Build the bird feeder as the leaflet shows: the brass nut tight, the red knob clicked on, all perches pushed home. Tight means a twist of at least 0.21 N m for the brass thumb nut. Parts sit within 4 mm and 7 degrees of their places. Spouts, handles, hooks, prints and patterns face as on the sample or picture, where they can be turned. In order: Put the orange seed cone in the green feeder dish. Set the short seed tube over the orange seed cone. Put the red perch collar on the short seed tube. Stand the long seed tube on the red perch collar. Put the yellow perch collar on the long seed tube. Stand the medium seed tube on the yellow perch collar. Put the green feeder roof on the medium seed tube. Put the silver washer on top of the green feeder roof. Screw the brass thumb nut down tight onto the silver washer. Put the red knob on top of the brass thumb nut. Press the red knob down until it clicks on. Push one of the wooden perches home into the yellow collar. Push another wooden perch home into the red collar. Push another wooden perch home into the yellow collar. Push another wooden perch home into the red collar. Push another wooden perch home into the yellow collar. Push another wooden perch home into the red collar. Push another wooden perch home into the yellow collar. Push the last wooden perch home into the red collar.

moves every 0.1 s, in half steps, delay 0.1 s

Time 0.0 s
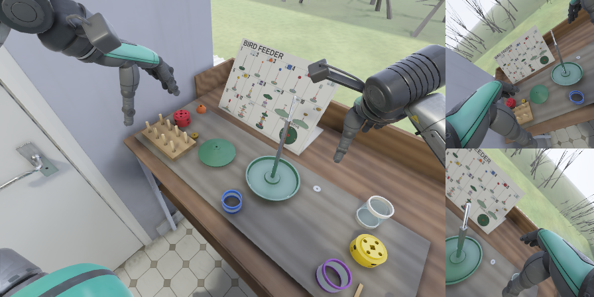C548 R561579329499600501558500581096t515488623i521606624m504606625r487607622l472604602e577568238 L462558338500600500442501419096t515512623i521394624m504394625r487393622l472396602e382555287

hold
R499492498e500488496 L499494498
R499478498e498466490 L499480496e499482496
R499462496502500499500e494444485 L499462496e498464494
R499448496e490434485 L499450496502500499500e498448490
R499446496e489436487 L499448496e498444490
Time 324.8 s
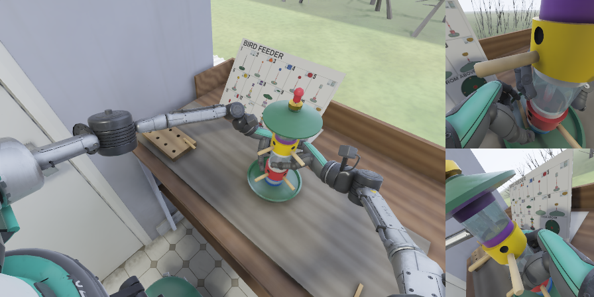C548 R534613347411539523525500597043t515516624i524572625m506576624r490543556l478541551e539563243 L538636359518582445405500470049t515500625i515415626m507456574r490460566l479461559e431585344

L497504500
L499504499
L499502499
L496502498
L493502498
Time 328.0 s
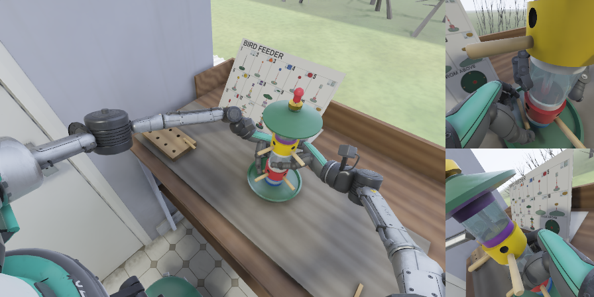C548 R533613347411539523525501597043t515516624i524572624m508575624r490543556l478541551e539563243 L536638358518582446405499468051t516499625i515410625m507456574r490460566l479461559e427585346

Lt499495500
hold
Lt499499500i500502500
Lt499495500i500507500m500500499r500500499l500500499
Lt500490500i501511500m500500497r500500497l500500497
Lt500488500i501513500l501500497
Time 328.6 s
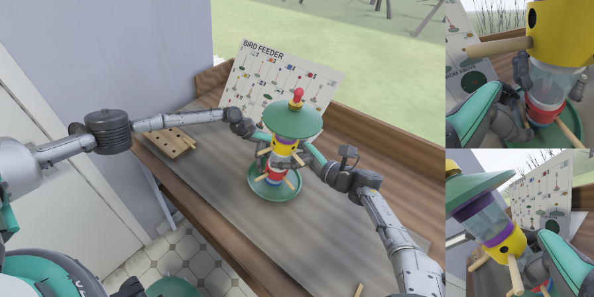C548 R533613347411539523525501597043t515516624i524572624m508575624r490543556l478541551e539563243 L536638358518582446405500468046t516496624i515414625m507456574r490460566l478461559e427585346

Lm500500497r500500497
Lt499487500i500513500m500500497r500500497l501499498
Lm500500497l501499498
Lm500500497r500500497l500500498
Lt500487500m500500497r500500497l500500498
hold
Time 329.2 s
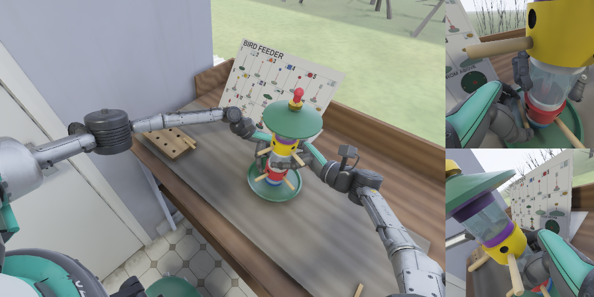C548 R533613347411539523525501597043t515516624i524572624m508575624r490543556l478541551e539563243 L536638358518582446405500468045t516495624i515415626m507456567r491460560l479460554e427585346

Rt503547483m497477490 Li501512499m500500497r499499497l500499498
hold
hold
L499494501m500499498r500499499l500499499
L499488501
L500482503
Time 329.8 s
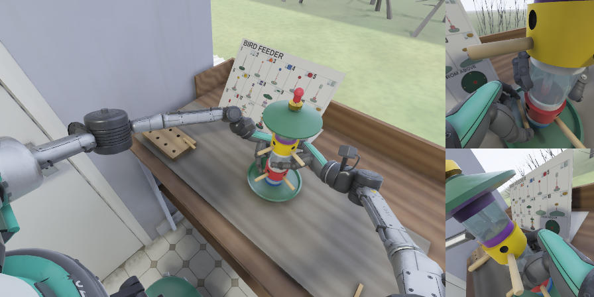C548 R533613347411539523525500597043t516516624i523572624m506576624r490543556l478541551e539563243 L536638358518583446405500468045t515495624i515416625m507456564r490459557l478459552e427585346

L500482503r500498499
hold
hold
hold
L497496506
L494494511t501490500i500510500
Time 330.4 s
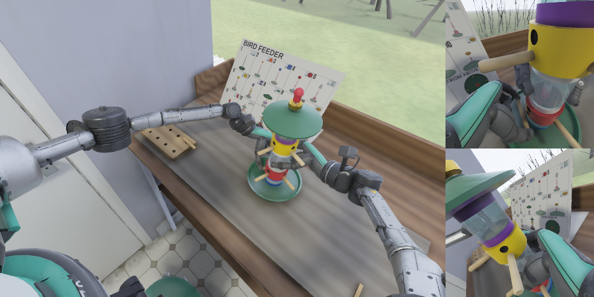C548 R533613347411539523525500597043t516516624i523572624m506576624r490543556l478541551e539563243 L535635358518582446405500468045t515495624i515416625m507455563r490457556l478458551e427584347

L486492523t501491500i500509500
L477492532i500508500
L464490538t501492500i501508500r500500501
L453488537499496501500t500492500i501507500m500500501
L441490524499488501500t500493500l500500501
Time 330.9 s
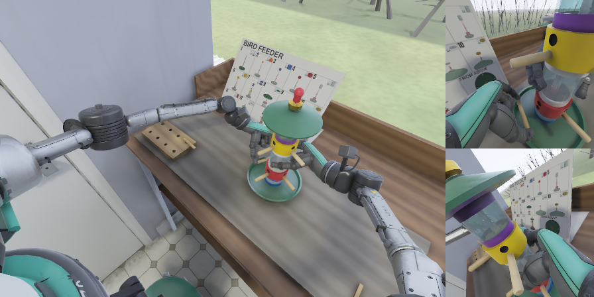C548 R533613347411539523525500597043t516516624i523572624m506576624r490543556l478541551e539563243 L531633365518582446405500468045t516495624i515415626m507455563r490457556l478458551e424584348

L432494505500480503500m500500502r500501501e399488532
L430500480501468504500l501501501e387476530
L435504462501458504500e391466523
L442506448500456503500r500500501e406468513
L447508442497456503500i500506500l500500501e422490501
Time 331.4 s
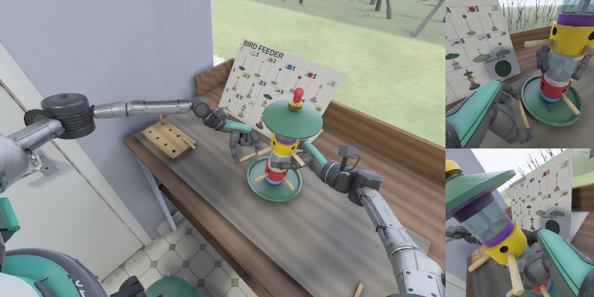C548 R533613347411539523525500597043t516516624i523572624m506576624r490543556l478541551e539563243 L514632365528584453415498447046t516496624i515415626m507455565r490458558l479459552e399579355

L449506447497454503500e434508493
L441506453500450503500
L435504464500448503500
L433502477500446503500
L432502494501448504500
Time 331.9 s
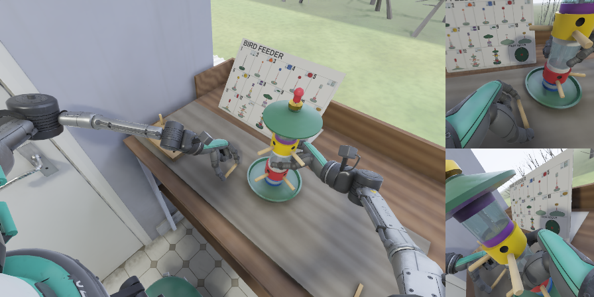C548 R533613347411539523525500597043t516516624i523572624m506576624r490543556l478541551e539563243 L499634353544584469446497416046t516496624i515415626m507455565r490458558l478459553e381580354

L432500505501448504500
L434498520498448504500
L438496533498448504500
L440494544500446506500e490492498
L444494548501446507500e499492501
